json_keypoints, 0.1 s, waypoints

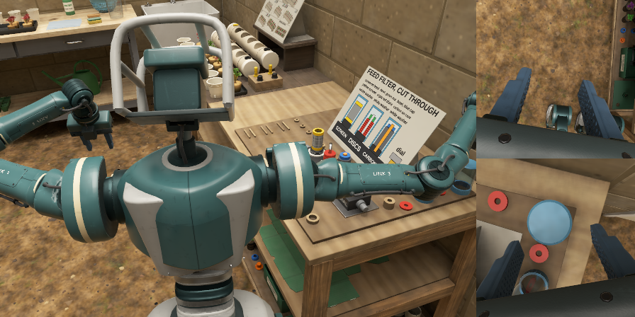R 258 -823 159, 20 -28 -94, -79 -61 2, 72. L 406 272 235, 34 0 -94, 0 -100 0, 51. Base. Camera -638 -37 834, 83 -8 -55, -12 -99 -4
{"right": {"points": [233.9, -789.4, 271.6, 294.6, -795.1, 158.4, 222.0, -851.7, 159.8]}, "left": {"points": [365.3, 271.1, 347.6, 406.1, 236.1, 234.6, 406.0, 307.2, 234.9]}, "base": [0.0, 0.0, 0.000]}

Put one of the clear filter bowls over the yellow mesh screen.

{"right": {"points": [238.8, -790.0, 261.6, 299.5, -795.7, 148.5, 226.9, -852.3, 149.8]}, "left": {"points": [364.8, 272.1, 346.3, 406.0, 236.9, 233.5, 405.9, 308.0, 233.7]}, "base": [0.0, -0.3, 0.001]}
